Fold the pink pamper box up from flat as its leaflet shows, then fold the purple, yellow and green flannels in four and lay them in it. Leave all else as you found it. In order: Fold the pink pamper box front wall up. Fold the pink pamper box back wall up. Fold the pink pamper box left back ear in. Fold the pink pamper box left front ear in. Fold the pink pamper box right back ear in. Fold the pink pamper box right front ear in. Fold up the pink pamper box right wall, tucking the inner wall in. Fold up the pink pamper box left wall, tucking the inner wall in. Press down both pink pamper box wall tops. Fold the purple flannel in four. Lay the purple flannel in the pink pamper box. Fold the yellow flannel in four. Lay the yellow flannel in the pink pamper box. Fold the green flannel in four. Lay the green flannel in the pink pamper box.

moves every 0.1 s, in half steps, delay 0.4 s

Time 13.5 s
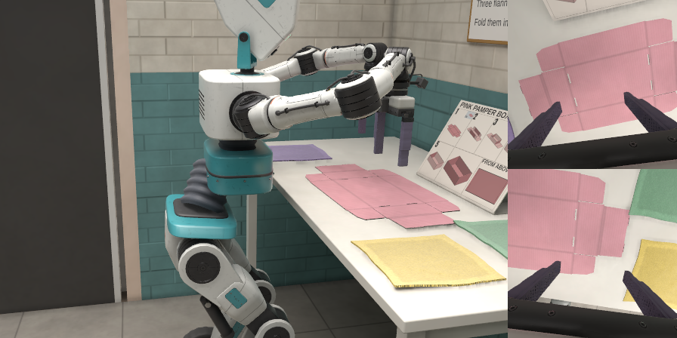C516 R594594607500600500526500403128e556543542 L595595680500600500520500402128e547539736

L500500500
hold
hold
R502508511 L486502504500516500495
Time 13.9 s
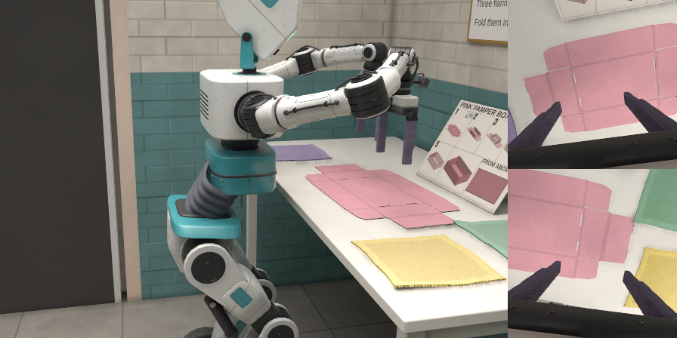C516 R596594610500600500529500404128e562543545 L595595683500600500523500403128e546539739

R507518522500500500495 L470502509500530500490
R508522528 L463504512500536500500
R507524531500500500492 L459504514500536500494
R509526532 L455504514500536500500
R510528534 L453504515501536502495
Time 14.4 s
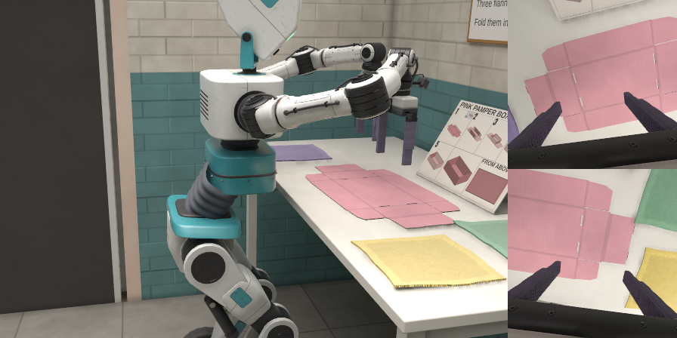C516 R597595611500600500529500404128e562543545 L593595684500600500515500401126e546539740

R510528539 L450504515501536502500
R510530539500500500495 L447508514499534503495e479502534
R511532540 L447514510498534501500
R511532540 L448522504500536500495
